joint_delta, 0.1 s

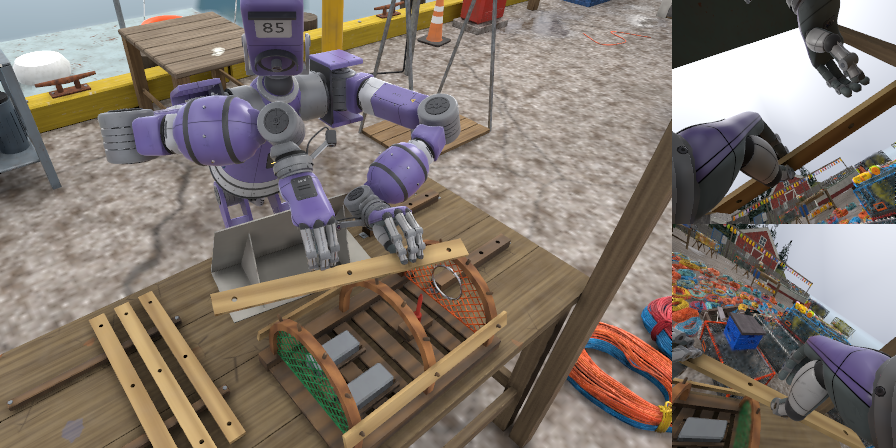R joints 147 42 -99 96 69 -75 69, 623 -169 402, 22 2 -97, 96 -20 22, 29, tips 15 26 124, 21 70 125, 4 70 125, -12 70 122. L joints 124 22 -114 103 -25 -80 119, 658 -21 353, 94 -17 -30, -30 3 -95, 3, tips 15 -36 125, 21 -54 126, 4 -54 125, -13 -54 122. Torso joints 413. Base. Camera 1137 -460 962, -65 40 -64, 50 86 2

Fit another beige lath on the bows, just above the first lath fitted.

R498562484629372510589489t501505499i500497499m500497499r500500500 L500500501500501499500497t502478492i499512495m500505498r501504499 B500500500
